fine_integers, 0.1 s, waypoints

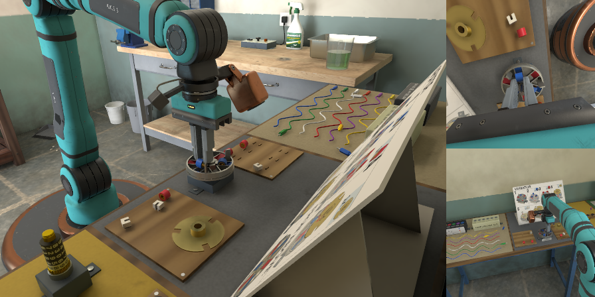R 661 -104 72, 0 0 -100, -99 12 0, 13. Camera 1003 -559 371, -49 75 -45, 85 53 -3
66079,-10359,7196,-20882,23454,29,1304

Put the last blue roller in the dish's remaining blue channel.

66070,-10370,6769,-20983,23333,-2,1004
